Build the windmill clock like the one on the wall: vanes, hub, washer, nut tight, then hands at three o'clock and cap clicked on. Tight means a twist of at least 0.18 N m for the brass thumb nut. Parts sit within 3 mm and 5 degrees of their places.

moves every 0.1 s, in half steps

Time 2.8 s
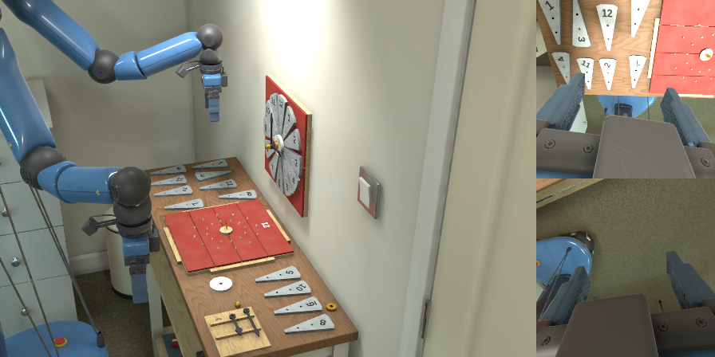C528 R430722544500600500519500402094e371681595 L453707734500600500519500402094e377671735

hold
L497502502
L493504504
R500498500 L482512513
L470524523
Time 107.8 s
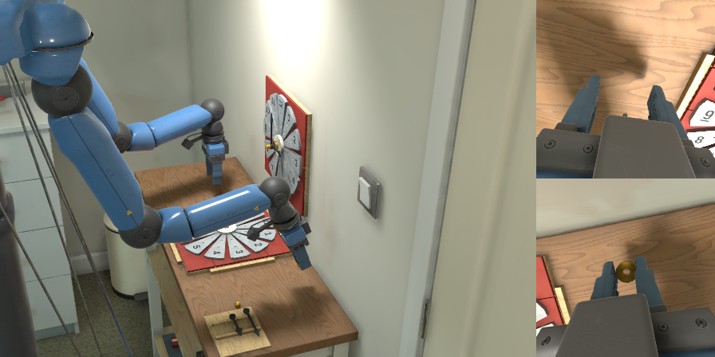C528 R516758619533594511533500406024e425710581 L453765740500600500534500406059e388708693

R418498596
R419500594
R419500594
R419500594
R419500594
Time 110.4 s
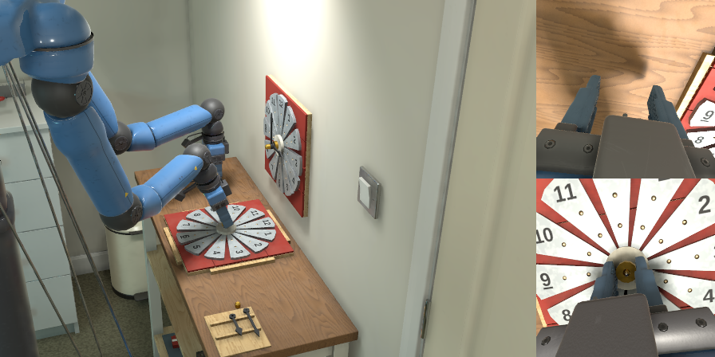C528 R467766676532594511533500406024e410709598 L453765740500600500534500406059e388708693

R500500500
R500500500
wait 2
R500502500
R500504500500504500500
R499504498500524500500
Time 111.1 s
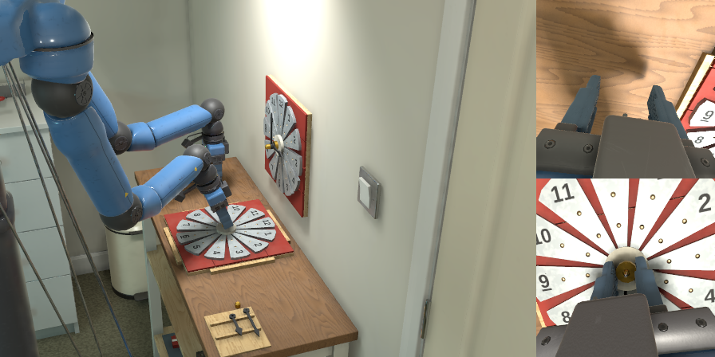C528 R467767676533594510530500405025e410709598 L453765740500600500534500406059e388708693

R499502498500546500500
R499502498500556500500
R499502498500558500500
R499502498500558500500
R499502498500558500500
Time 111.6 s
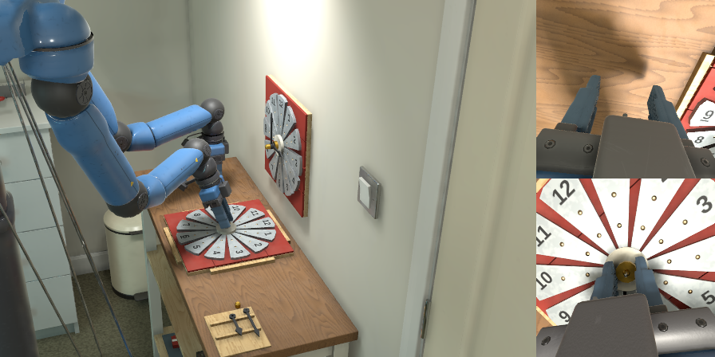C528 R467767675534594494482500402024e413706607 L453765740500600500534500406059e388708693

R499502498500558500500
R499502498501554502500
R500502500501534502500
R500502500500512500500
hold
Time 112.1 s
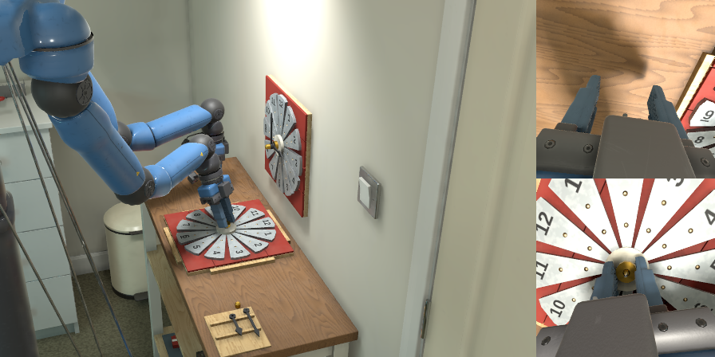C528 R467767675529594481447500415024e416701614 L453765740500600500534500406059e388708693

hold
R500502500500498500510
R500502500500498500508
hold
hold
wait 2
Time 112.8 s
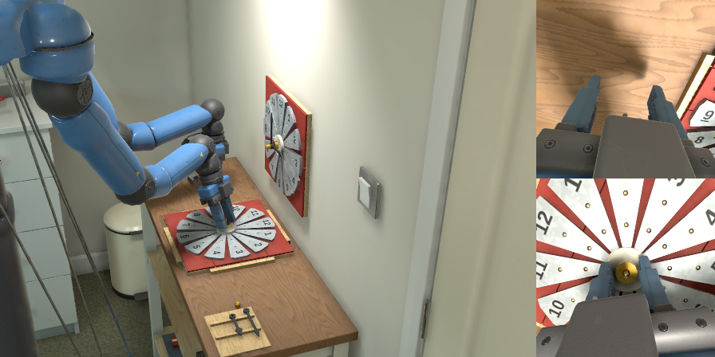C528 R467767675529594482447500415032e416701614 L453765740500600500534500406059e388708693

R500498500506500506500
R500500500512500516500
R500502500514500524500
R500504500515500526500
R500504500515500526500
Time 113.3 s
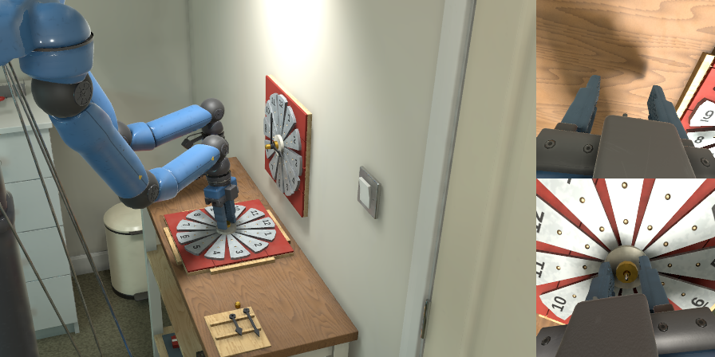C528 R467768675512599493447500415032e419702611 L453765740500600500534500406059e388708693

R500504500515500526500
R500502500512474521500
R498500501503426510500
R497498499501394502500
R496498500500386500500
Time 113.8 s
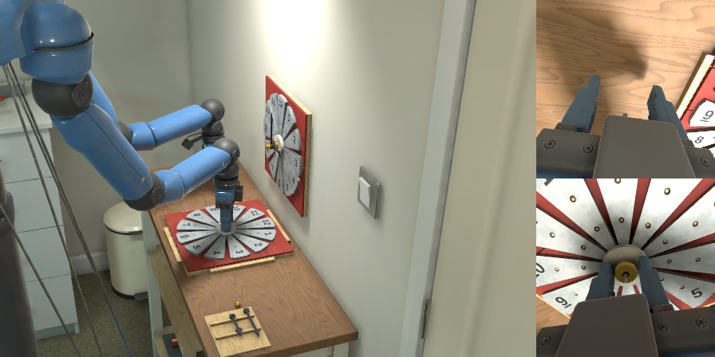C528 R466768675500600500503500400032e422702609 L453765740500600500534500406059e388708693

R497500502499384498500
R497498502500384500500
R498498501500384500500
R500500500500384500500
R500500500499384498500
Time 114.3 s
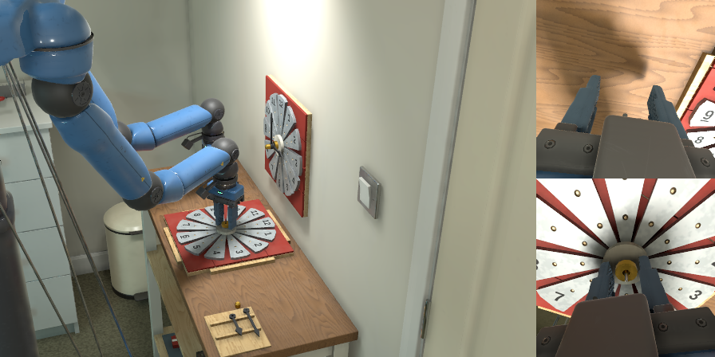C528 R466768675500600500591500459032e422702609 L453765740500600500534500406059e388708693

R500498500499384498500
R499500498500384500500
R500500500500384500500
R500500500500384500500
R500498500500386500500
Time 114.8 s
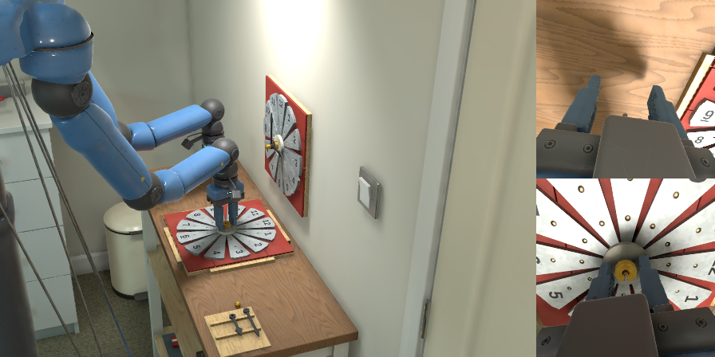C528 R466768675500600500584500554032e422702609 L453765740500600500534500406059e388708693

R500498500500384500500
R500500500500384500500
R499500498499384498500
R500500500499386498500
R500500500500386500500
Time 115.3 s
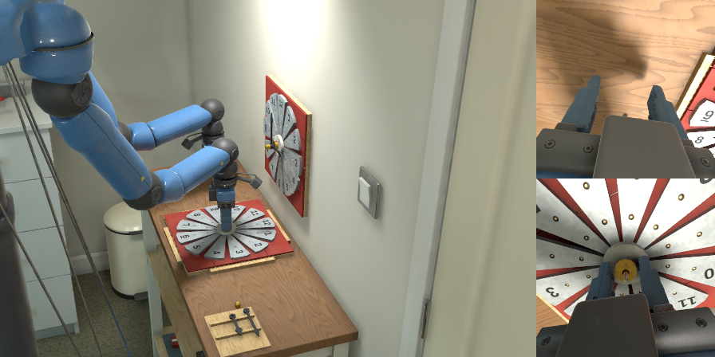C528 R466768675500600500478500598032e422702609 L453765740500600500534500406059e388708693

R500498500500384500500
R499498498500410500481
R499500498500458500500
R500500500
hold
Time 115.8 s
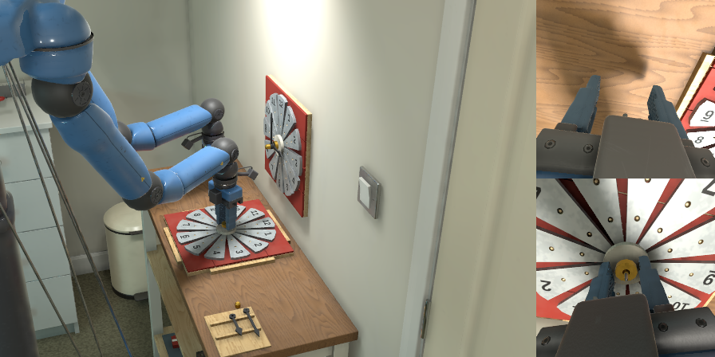C528 R466768675500600500433500574028e422702609 L453765740500600500534500406059e388708693

hold
hold
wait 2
R500500500500526500500
R500500500500574500500
R500500500500606500500
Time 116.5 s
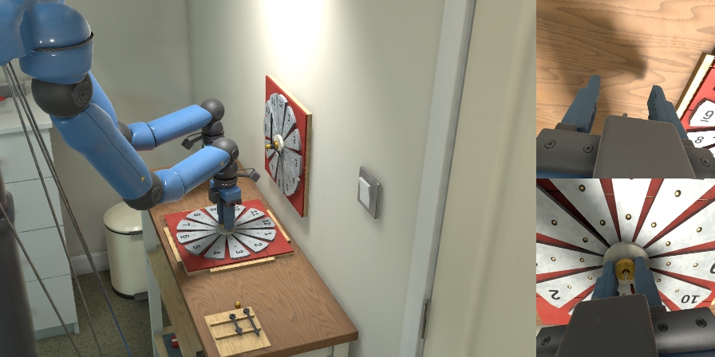C528 R466768675500600500445500584023e422702609 L453765740500600500534500406059e388708693

R500500500500614500500
R500500500500616500500
R500500500500616500500
R500500500500616500500
R500500500502616499500
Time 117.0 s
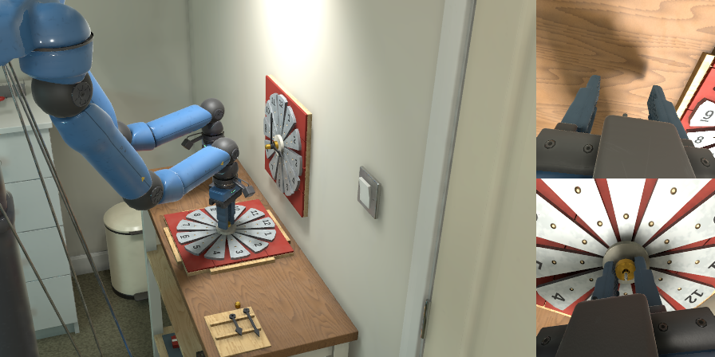C528 R466768675500600500559500581023e422702609 L453765740500600500534500406059e388708693

R500500500502616499500
R500500500500618500500
R500500500500618500500
R501500502500616500500
R501500502500616500500
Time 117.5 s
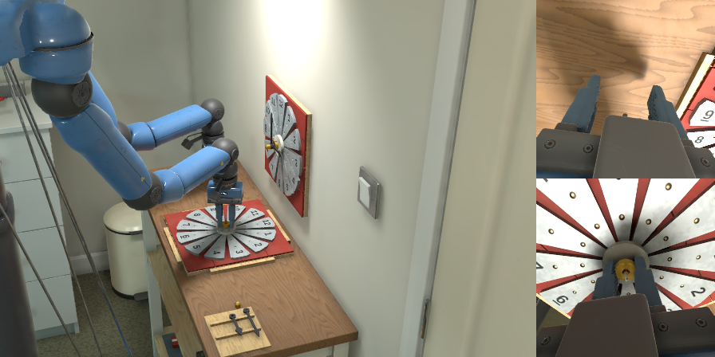C528 R466768675500600500598500482023e422702609 L453765740500600500534500406059e388708693

R501500502502616499500
R501500502502616499500
R501500502500616500500
R501500502500616500500
R503500501502618499500
